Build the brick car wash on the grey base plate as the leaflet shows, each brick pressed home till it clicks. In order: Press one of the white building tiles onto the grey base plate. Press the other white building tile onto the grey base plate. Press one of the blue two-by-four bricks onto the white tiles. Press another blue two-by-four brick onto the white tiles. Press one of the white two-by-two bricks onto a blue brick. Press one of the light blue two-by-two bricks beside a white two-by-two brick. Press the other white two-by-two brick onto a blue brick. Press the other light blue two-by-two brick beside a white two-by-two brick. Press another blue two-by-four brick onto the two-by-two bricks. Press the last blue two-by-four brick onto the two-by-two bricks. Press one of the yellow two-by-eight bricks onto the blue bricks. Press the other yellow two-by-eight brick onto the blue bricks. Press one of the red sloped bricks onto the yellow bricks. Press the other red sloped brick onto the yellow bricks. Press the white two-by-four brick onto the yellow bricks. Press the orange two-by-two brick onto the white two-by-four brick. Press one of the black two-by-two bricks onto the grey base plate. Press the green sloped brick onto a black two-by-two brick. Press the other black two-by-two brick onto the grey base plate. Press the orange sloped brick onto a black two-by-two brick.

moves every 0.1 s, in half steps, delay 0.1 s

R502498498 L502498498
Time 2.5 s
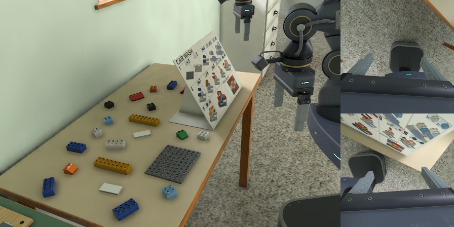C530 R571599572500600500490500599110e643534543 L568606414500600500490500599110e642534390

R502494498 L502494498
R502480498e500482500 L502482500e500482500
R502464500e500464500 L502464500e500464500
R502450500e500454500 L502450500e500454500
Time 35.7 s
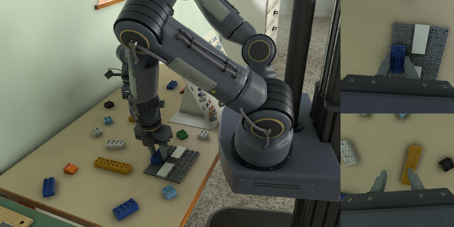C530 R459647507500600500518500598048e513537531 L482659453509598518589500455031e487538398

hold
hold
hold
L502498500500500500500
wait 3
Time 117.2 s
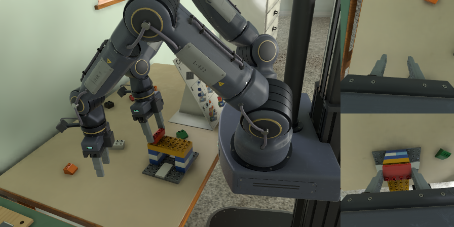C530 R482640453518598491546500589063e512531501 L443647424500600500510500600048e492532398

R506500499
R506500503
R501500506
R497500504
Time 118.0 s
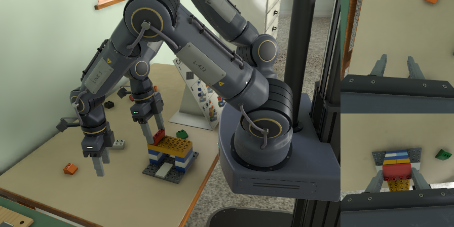C530 R482640453518598491546500589063e512531501 L443646424500600500510500600048e492532398

R504526501
R504522501
R504520501
R504512501
R504504501
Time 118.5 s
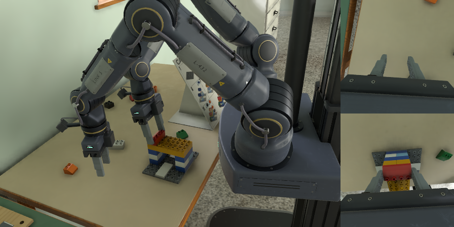C530 R482641453518598490546500589063e512531501 L443647424500600500510500600048e492532399

R504502501
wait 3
R504502501500500500511
hold
hold
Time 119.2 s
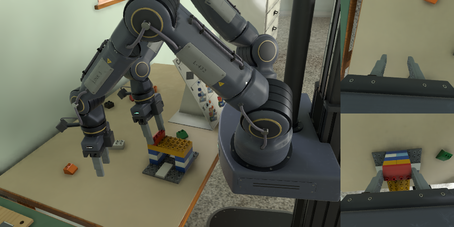C530 R482641453518598490546500589063e512531501 L443647424500600500510500600048e492532398

hold
hold
R502498500
R502494500
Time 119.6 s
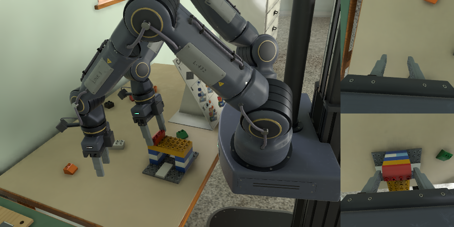C530 R482641453518598491546500589074e512531501 L443647424500600500510500600048e492532398

R499476504
R497454514500502500500
R490436539500506502500
R484430570502510502507
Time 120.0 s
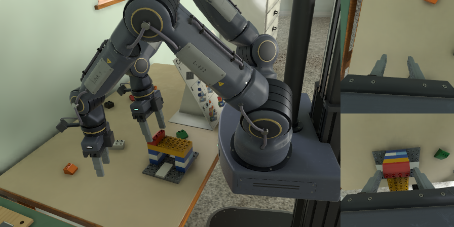C530 R481635455518598490546500589074e516527505 L443647424500600500510500600048e492532398

R477446599503514505500
R471466621503518505500
R469488630503518505500
R468502632505518505500
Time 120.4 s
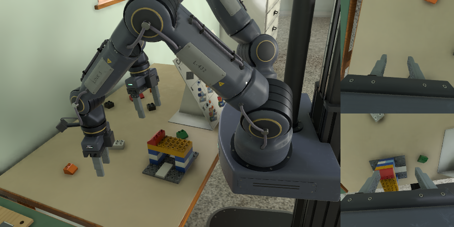C530 R475625476513599490556501583081e524523517 L443647424500600500510500600048e492532398

R466512632505518505500
R467518628505518505500
R466524632505520505500
R469528627505518505500
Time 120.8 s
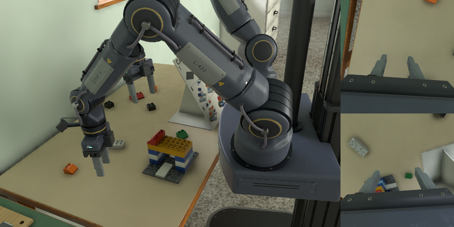C530 R468628504509599492567500575081e525525526 L443647424500600500510500600048e492532398

R469532627505518505500
R468536626505518505500e479536545
R468540626505518505500
R469542627505518505500
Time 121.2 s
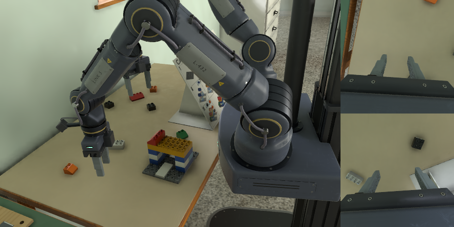C530 R461635531505600494576500565081e521532535 L443647424500600500510500600048e493532398

R470544623507518505500
R471546619507518503500
R473548611506516503500
R474548601506514503500
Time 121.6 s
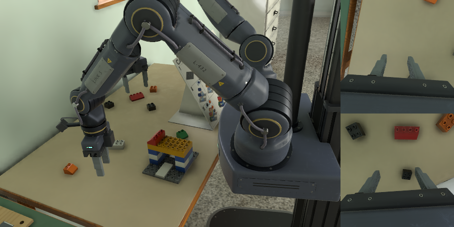C530 R455645557502600497584500555081e515543543 L443647424500600500510500600048e493532398

R481544578506510503500
R488536551504508503500
R495524524
R499516506
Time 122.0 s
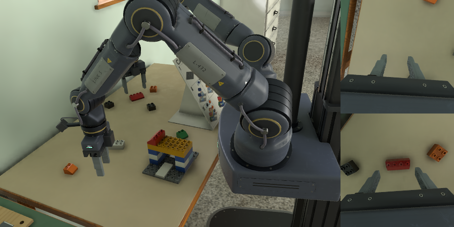C530 R451654572501600500587500548081e511552548 L443647424500600500510500600048e493532398

R498506498
hold
hold
hold
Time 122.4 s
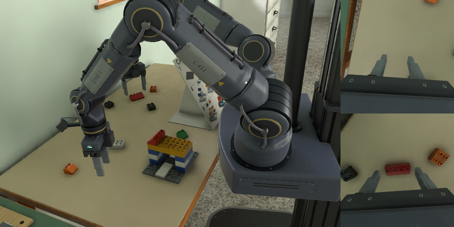C530 R451656572500600500587500549081e511553548 L443647424500600500510500600048e493532398

R502498498
hold
R503498496
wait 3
R502512498
R504526501
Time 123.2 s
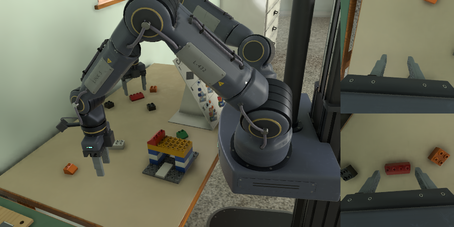C530 R451656572500600500587500549081e511553547 L443647424500600500510500600048e493532398

R504530501
R502522500
R502514498
R502506498500500500460
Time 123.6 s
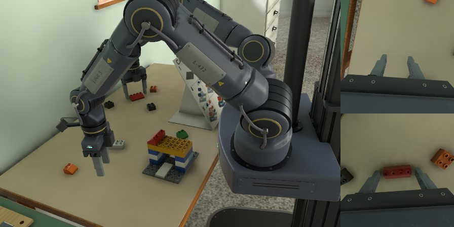C530 R451662572500600500587500549081e509556548 L443647424500600500510500600048e493532398

R502500498500500502460
R500498500500500502460
R500498500500500500460
R502498498500500500490
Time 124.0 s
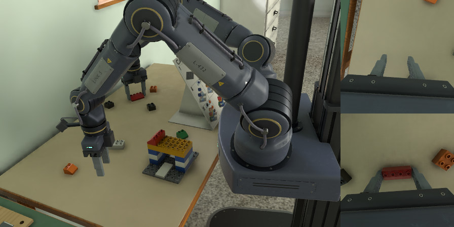C530 R451662572500600500587501548063e509556548 L443647424500600500510500600048e493532398

R502498498500500500490
R503496496500500500490
R507482487500498500500
R512464470502496500500
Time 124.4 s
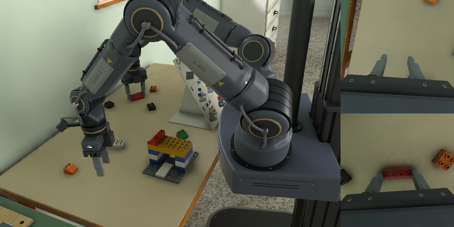C530 R451662571500600499587500549063e510554548 L443647424500600500510500600048e493532398

R524452441500492500500
R535448415500488500500
R542450396500486500500
R546454387500486500500
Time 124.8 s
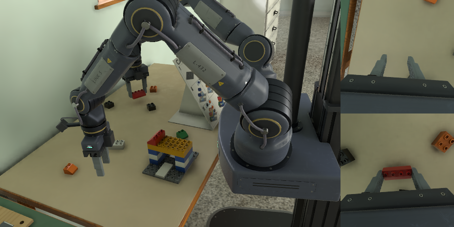C530 R457652558499600500584501554063e516540541 L443647424500600500510500600048e493532398

R547460383500486498500
R547464383498486498500e530450459
R547466383498484500500e530458463
R550468379500484500500e530460459
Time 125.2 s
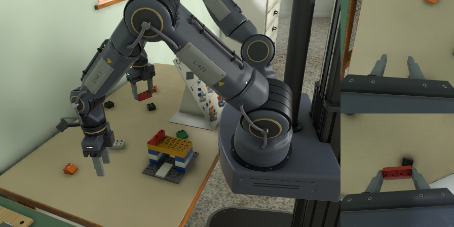C530 R466644533500600500578500563063e523529531 L443647424500600500510500600048e492532398

R548472379500484500500
R548472377500484498500
R547474381498484498500
R549476381498484500500
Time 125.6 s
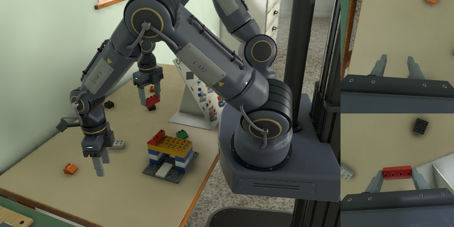C530 R476638508500600501570500572063e528522522 L443647424500600500510500600048e493532398

R550478379500484500500
R551480375500484500500
R548484379500484500500
R550486377498484500500
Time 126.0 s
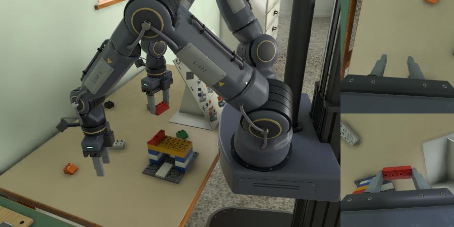C530 R486634483499600500561500579063e531518511 L443647424500600500510500600048e493532398

R550488377498484500500
R550492377498484500500
R546500387500486500500
R542508398500488500500
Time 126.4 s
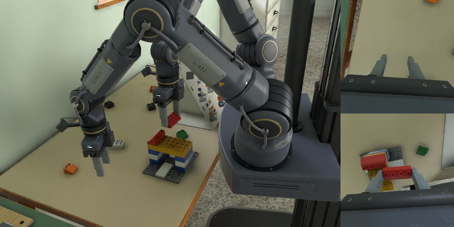C530 R496632457499600500551500586063e531518497 L443647424500600500510500600048e493532398

R531518423498490500500
R520526451498492500500
R510524478
R505516495
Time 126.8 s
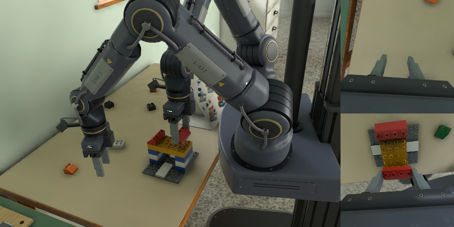C530 R502637443500600500546500589063e529520487 L443647424500600500510500600048e492532398

R502508500
hold
hold
hold
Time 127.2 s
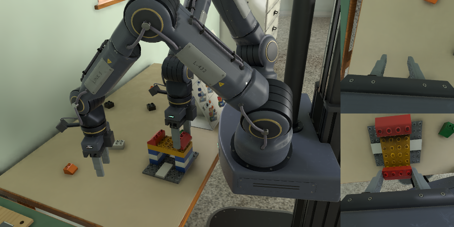C530 R502638442500600500546500589063e528521487 L443647424500600500510500600048e492532398

hold
hold
R501498504
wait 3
R504502501
R504506501
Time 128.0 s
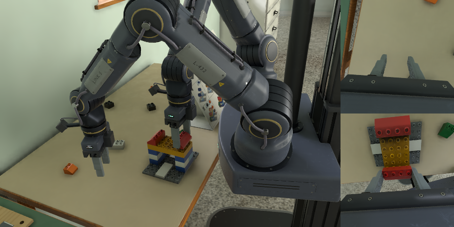C530 R502638443500600500546500589063e528521487 L443647424500600500510500600048e493532398

R502512500
R500512500
R502506498
R506500499
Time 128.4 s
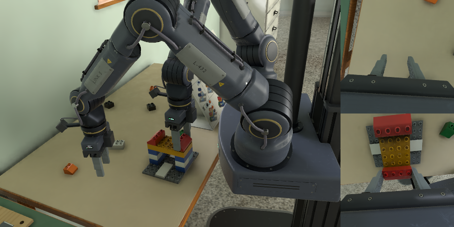C530 R502640442500600500546500589063e527522486 L443647424500600500510500600048e492532398

R506500503
R503500507
R497500504
R496502497
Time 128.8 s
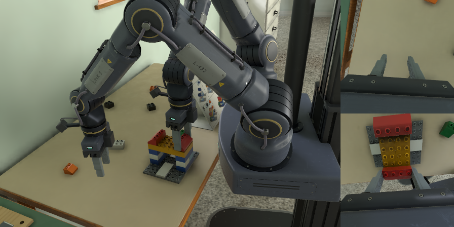C530 R502640443500600500546500589063e527521486 L443647424500600500510500600048e492532398

R501508496
R504516501
R504522501
R504526501
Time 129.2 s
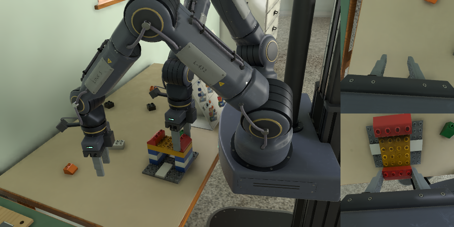C530 R502641443499600500546500589063e527522485 L443647424500600500510500600048e492532398

R504522501
R504520501
R504512501
R504504501
R504502501
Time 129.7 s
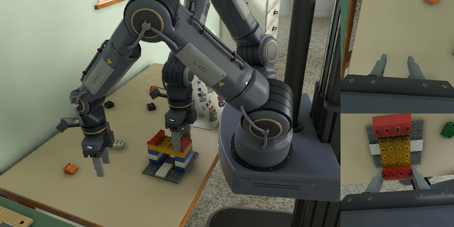C530 R502641443499600500546500589063e527522485 L443647424500600500509500600048e492533398

hold
hold
hold
R502498500
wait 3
R502500500500500500511
hold
hold
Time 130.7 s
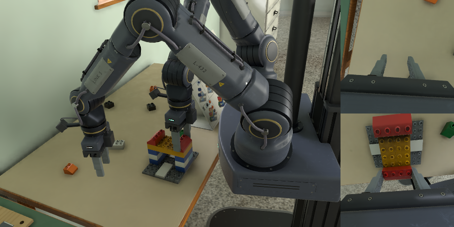C530 R502641442500600500546500589063e527522485 L443647424500600500510500600048e493532398

hold
R502498502
R502482502 L502490513
R503462505 L501482529
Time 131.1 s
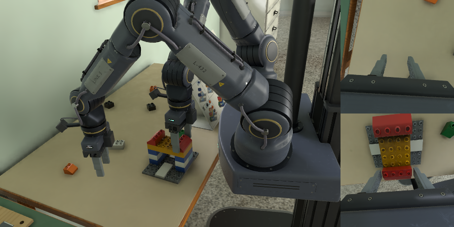C530 R502641443500600500546500589074e528521486 L443647424500600500509500600048e493532399

R493444527 L499480559
R478440559500496500475 L498488585
R466448589500494500500 L498498604
R459462608500492500500 L499508612
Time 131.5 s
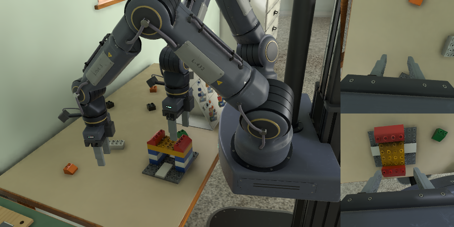C530 R498630451500600500544500590074e533517499 L442644438500600500510500600048e491533408

R458476614500490500500 L496514613
R459486616500490500500 L495518611
R463492619502492500500 L498524606
R464496623502492500500 L499528598
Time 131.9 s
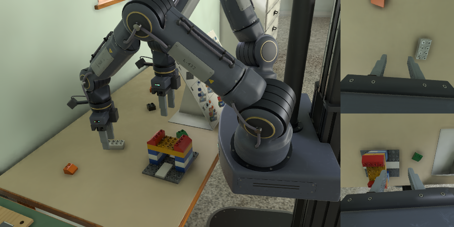C530 R489625475500600499538501592049e536516514 L441647461500600500509500600048e488541423

R464500621502490500500 L500530573
R466504624502490500500 L499532549
R468508622502492500500 L500526522
R471508619500492500500 L501516506
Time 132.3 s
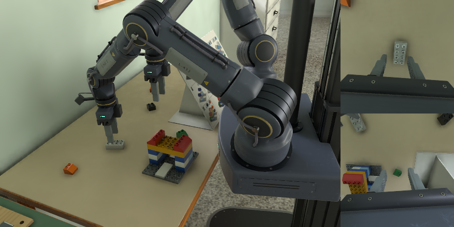C530 R482626500500600499532501595049e538517525 L441654475500600500509500600048e486548432

R474510623500490500500 L500508500
R477514620502490500500
R479518618502492500500
R481520621502492500500
